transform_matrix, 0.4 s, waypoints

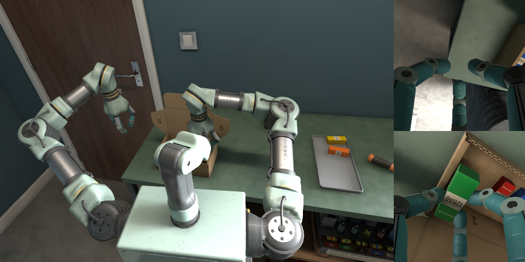R 434 21 932, 11 -3 -99, 13 99 -1, 26, tips 0 -28 146, 17 9 145, -13 9 145. L 465 347 993, 7 -4 -100, 67 -74 8, 26, tips 0 21 146, 18 -11 147, -18 -10 147. Base. Camera -300 -118 1580, 78 17 -61, 15 -99 -9
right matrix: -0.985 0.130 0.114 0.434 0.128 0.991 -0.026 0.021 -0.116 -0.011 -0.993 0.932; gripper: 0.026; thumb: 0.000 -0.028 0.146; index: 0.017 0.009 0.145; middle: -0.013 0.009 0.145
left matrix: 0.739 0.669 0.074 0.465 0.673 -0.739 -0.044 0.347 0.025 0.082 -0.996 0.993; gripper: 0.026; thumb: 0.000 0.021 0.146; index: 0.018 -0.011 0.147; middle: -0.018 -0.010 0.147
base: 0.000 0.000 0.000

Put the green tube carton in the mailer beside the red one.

right matrix: -0.983 0.138 0.118 0.443 0.137 0.990 -0.017 0.073 -0.119 0.000 -0.993 0.926; gripper: 0.011; thumb: 0.000 -0.018 0.143; index: 0.018 0.006 0.144; middle: -0.009 -0.001 0.141
left matrix: 0.739 0.669 0.074 0.465 0.673 -0.738 -0.044 0.347 0.025 0.082 -0.996 0.993; index: 0.018 -0.010 0.147
